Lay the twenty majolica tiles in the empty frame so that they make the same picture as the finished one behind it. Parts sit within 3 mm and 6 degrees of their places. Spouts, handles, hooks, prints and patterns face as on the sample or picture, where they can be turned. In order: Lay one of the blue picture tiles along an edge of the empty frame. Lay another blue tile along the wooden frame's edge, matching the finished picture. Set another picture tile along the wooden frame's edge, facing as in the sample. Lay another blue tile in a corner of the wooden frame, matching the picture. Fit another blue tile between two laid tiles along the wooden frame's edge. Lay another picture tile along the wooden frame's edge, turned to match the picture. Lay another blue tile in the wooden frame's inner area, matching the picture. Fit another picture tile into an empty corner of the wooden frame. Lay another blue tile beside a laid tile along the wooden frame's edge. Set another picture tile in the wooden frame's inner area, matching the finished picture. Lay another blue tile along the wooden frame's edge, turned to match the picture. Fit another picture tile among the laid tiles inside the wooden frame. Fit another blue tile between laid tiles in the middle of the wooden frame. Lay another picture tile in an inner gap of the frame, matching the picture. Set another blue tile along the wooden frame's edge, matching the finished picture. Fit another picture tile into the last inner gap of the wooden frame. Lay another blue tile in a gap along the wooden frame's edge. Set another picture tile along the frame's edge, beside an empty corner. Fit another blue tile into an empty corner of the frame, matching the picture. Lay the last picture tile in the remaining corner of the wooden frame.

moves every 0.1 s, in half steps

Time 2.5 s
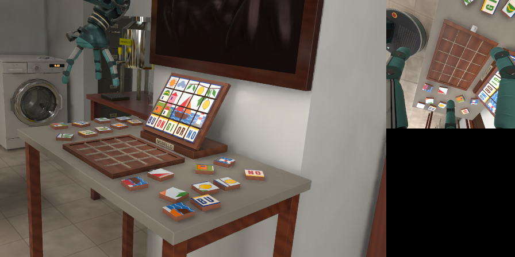C514 R424540541500600500583500556148t500416653i573542653m427542653e413464493

hold
R500494500
R500480500e500480500
R500464500e500466500
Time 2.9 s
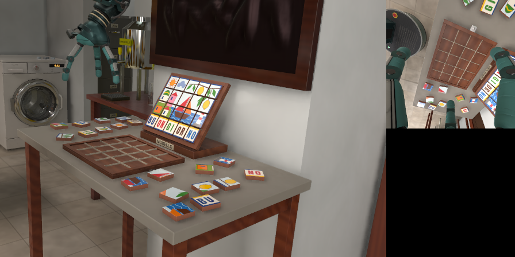C514 R424537542500600500583500556148t500416653i573542653m427542653e413462493

R500454498e500446502
R500450498e502438504
R500452500e502444502
R498464500e500464500
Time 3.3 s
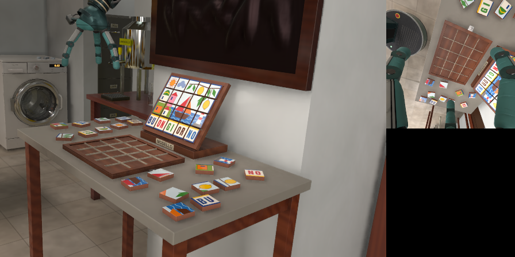C514 R424526541500600500583500556148t500416653i573542653m427542653e414449493

R500478500e498494496
Re498506496
R500502498
hold
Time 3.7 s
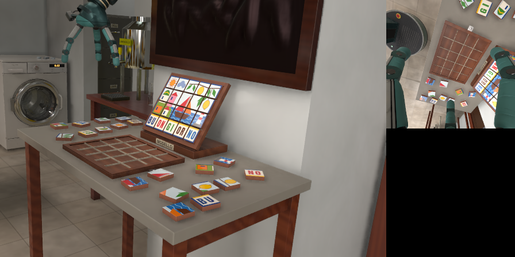C514 R424525541500600500583500556148t500416653i573542653m427542653e413449493

hold
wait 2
R506502498500502500500
R514508497500508498500
R525516494500514498500e509524487
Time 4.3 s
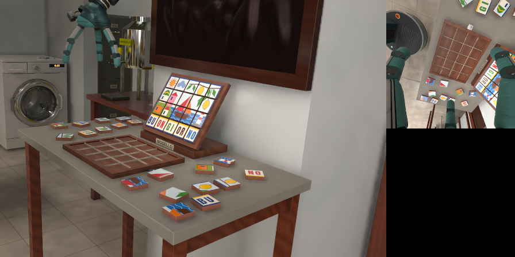C514 R425525541501600500584499554148t500416653i573542653m427542653e414450492

R533522490502518496500e517536485
R541528485502522496500e518546479
R548532480502528496500e520554473
R554538472500532494500e523560466
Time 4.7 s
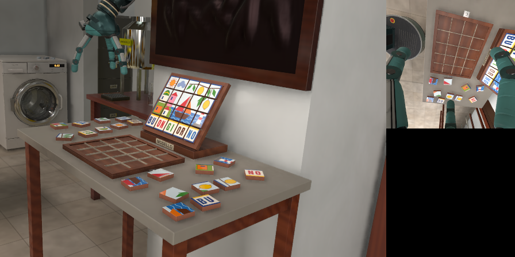C514 R434531538503600501592497539148t500416653i573542653m427542653e418459487

R557538466502536494500e521566461
R557540458502540496500
R556540450502542496500
R551542440500544496500
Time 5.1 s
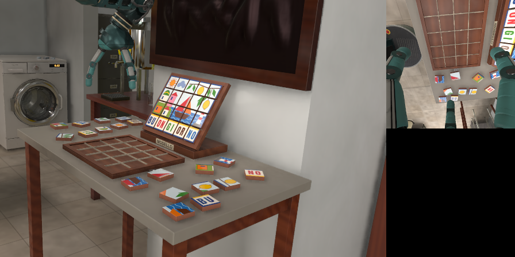C514 R447540529507600500599493510148t500416653i573542653m427542653e422474477

R545540431500546496500
R540536425502546498500
R530532420502548500500
R520528417502548500500
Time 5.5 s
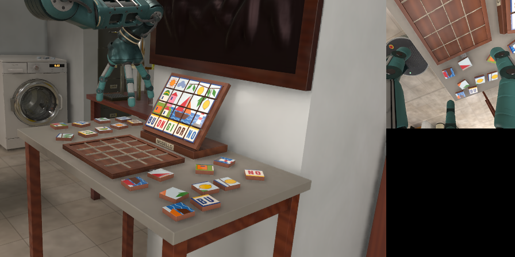C514 R455548512508600498596492474148t500416653i573542653m427542653e422490461

R512522417502546500500
R504518418502542502500
R496512421502540502500
R489508427502540502500
